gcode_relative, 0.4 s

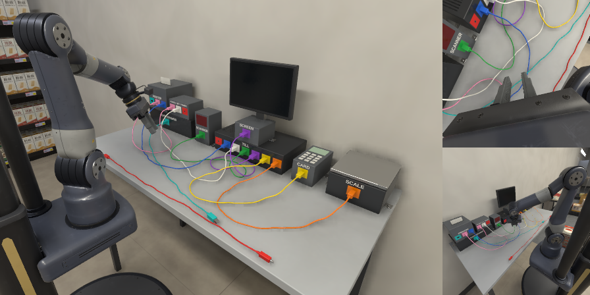R 372 79 149, 33 -34 -88, -73 -68 -1, 25. Base. Camera -183 -790 551, 66 61 -44, 67 -74 0

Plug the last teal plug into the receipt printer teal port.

G91 G1 X-27.8 Y-94.8 Z-14.2 A0.3 B-0.1 C-12.6 S24.8
